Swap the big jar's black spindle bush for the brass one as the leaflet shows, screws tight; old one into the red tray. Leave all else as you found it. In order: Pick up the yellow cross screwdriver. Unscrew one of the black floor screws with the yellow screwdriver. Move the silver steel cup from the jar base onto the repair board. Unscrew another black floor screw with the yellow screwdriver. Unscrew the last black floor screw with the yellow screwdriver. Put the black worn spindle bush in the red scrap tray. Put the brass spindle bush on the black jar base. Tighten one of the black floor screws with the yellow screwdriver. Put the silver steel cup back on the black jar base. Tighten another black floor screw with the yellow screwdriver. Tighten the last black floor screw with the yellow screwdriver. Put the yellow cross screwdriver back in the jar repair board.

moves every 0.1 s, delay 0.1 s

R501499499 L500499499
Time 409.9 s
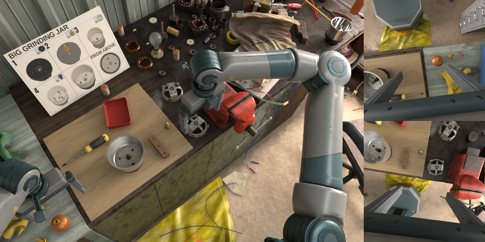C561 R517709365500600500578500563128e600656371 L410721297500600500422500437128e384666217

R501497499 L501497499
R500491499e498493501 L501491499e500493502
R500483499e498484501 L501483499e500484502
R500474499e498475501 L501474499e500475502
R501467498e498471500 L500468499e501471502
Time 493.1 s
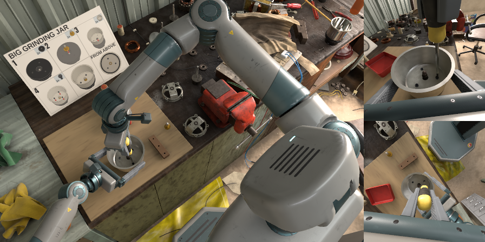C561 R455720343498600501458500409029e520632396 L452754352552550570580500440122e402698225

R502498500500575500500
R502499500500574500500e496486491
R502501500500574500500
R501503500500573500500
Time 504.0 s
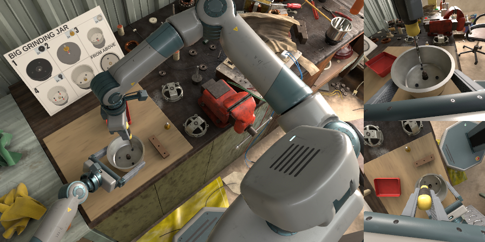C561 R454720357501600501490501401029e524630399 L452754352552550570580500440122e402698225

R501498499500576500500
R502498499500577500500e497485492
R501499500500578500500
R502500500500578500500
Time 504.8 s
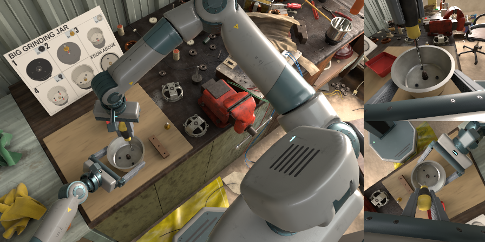C561 R453721357501600499402501522029e523621394 L452754352552550570580500440122e402698225

R502505500500508500500
hold
hold
hold
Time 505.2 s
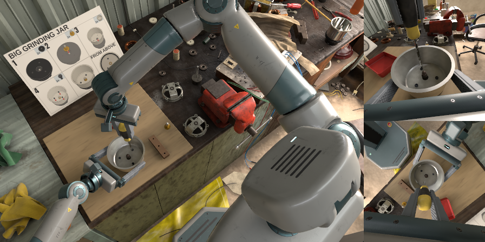C561 R453721357501600499404501526029e523620394 L452754352552550570580500440122e402698225

R502500500
R502494500e500496498
R502490500
R502487500
R502489500
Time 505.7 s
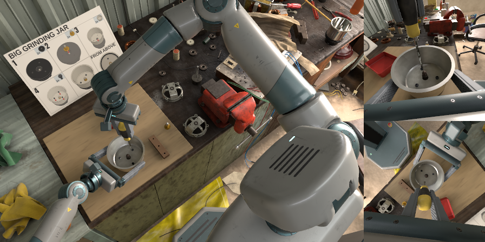C561 R454719357501600499403501526029e523618393 L452754352552550570580500440122e402698225

hold
hold
hold
hold
R501507500500503500500
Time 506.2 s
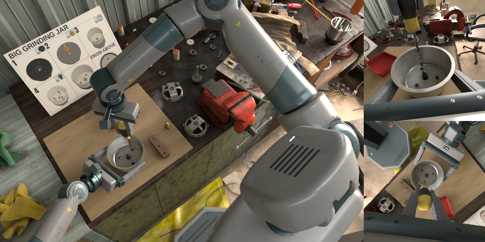C561 R454718357501600499403501526029e524618393 L452754352552550570580500440122e402698225

R501514499500501500500
R502515499500480500500
R502511500500454501500
R502505500500435501500
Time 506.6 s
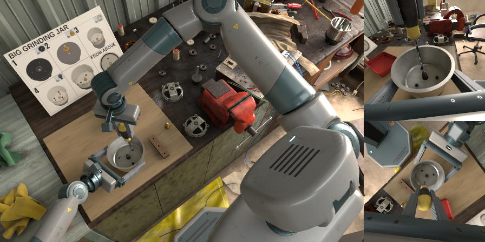C561 R453721357501600499400501508029e523621394 L452754352552550570580500440122e402698225

R502505501500427500500
R502505501500425500500
R502505501500423500500e500519507
R502505501500423501500
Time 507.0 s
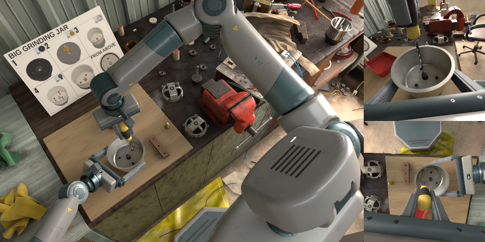C561 R453721357502600500428501431029e523627397 L452754352552550570580500440122e402698225

R502505501500424501500
R501505501500425500500
R501506501500425500500
R501505501500425500500e500517505
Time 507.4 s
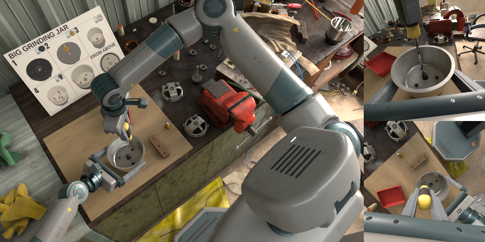C561 R453721357501600501505501400029e523632399 L452754352552550570580500440122e402698225

R501505501500425501500e502515506
R502505501500425501500e503514506
R501505501500425501500e503514506
R501506500500425501500e502515505
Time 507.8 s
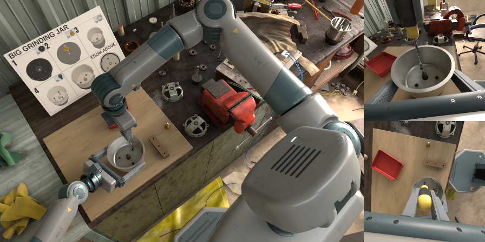C561 R453721357500600501585501447029e524635400 L452754352552550570580500440122e402698225

R501505500500425501500e502515505
R501505500500425501500e501514504
R501505500500425500500
R501505500500425500500
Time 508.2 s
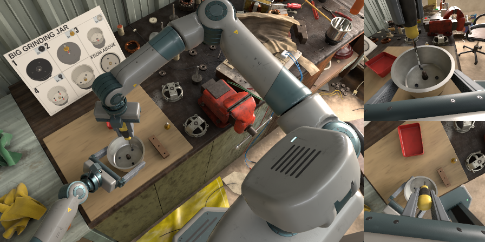C561 R453721357499600501598501519029e525638401 L452754352552550570580500440122e402698225

R501505500500425501500
R502505500500425501500
R502505500500425501500
R502505499500430501500e500511502
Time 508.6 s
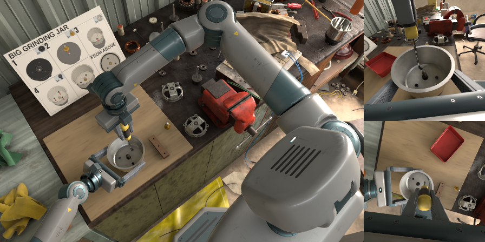C561 R453721357499600499541501591029e525642403 L452754352552550570580500440122e402698225

R502505499500451500500
R501506500500473500500
hold
hold
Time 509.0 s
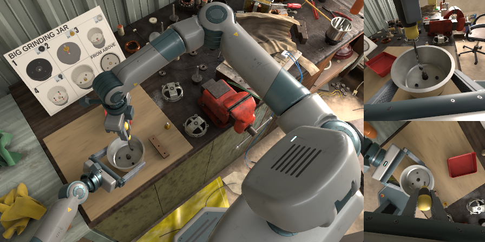C561 R453721357499600499510501599029e525643403 L452754352552550570580500440122e403698225

hold
R502505499
R502500499
R502494500500504501500
R502490500500524500500
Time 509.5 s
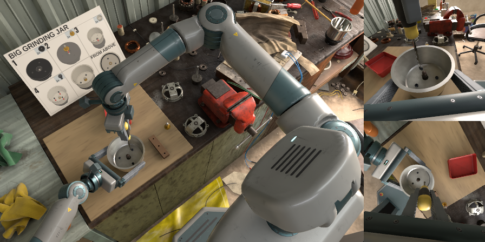C561 R453721357499600499510501600029e525643403 L452754352552550570580500440122e402698225

R501487500500547500500
R502489499500564500500e500485497
R502493499500571500500
R502497500500573500500
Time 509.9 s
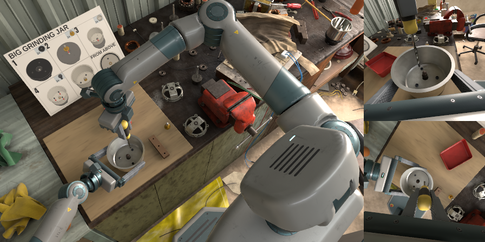C561 R453718357499600500558501582029e526638402 L452754352552550570580500440122e402698225

R501498501499573500500
R501499501499574500500
R501499500500574500500e497489495
R502499500500574500500
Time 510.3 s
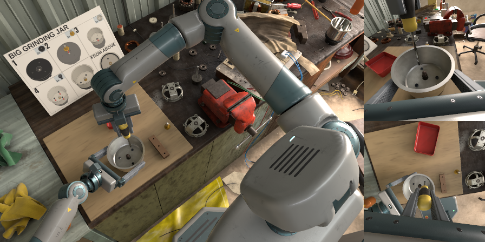C561 R453718357499600500600501501029e525635401 L452754352552550570580500440122e402698225

R502499500500574500500
R502499500500574500500
R502499500500574500500e497488494
R502498500500574500500
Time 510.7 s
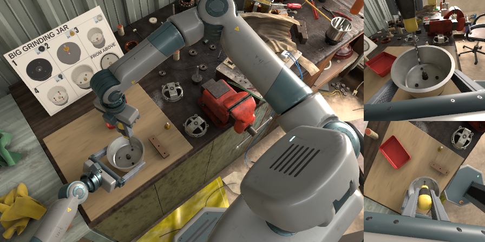C561 R453718357500600501574501433029e524631399 L452754352552550570580500440122e402698225

R502499499500575500500
R502498500500575500500
R502499500500576500500e497485492
R502499500500577500500
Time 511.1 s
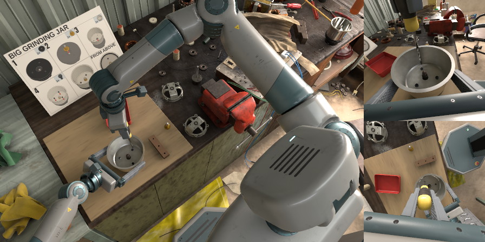C561 R453718357501600500498500400029e524626397 L452754352552550570580500440122e402698225

R502499500500578500500
R502499499500578500500
R501498499501578500500
R501498499500578500500e496480487
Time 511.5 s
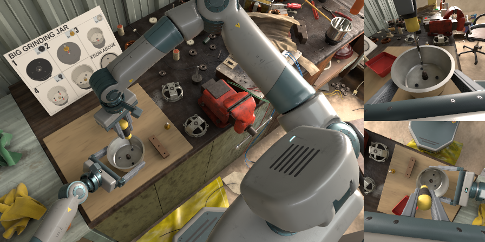C561 R454718357501600499421500439029e524620395 L452754352552550570580500440122e402698225

R501498500500578500500
R501499500500569500500
R502499500500546500500
hold
